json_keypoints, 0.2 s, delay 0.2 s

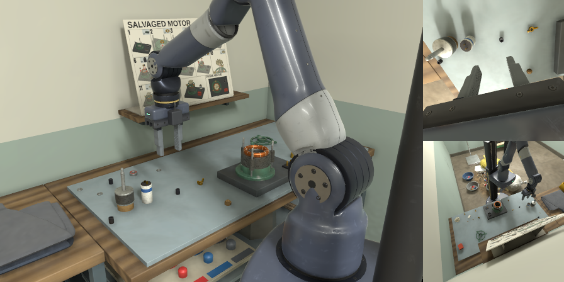R 501 -131 165, 0 -1 -100, -33 -94 1, 47. Base. Camera -30 577 514, 46 -82 -35, -87 -49 0
{"arm": {"points": [501.1, -130.4, 285.0, 511.9, -99.3, 164.8, 489.5, -163.0, 165.2]}, "base": [0.0, 0.0, 0.000]}

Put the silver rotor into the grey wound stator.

{"arm": {"points": [558.6, -49.3, 281.1, 567.3, -23.7, 161.0, 549.3, -75.6, 161.2]}, "base": [0.0, 0.1, 0.000]}
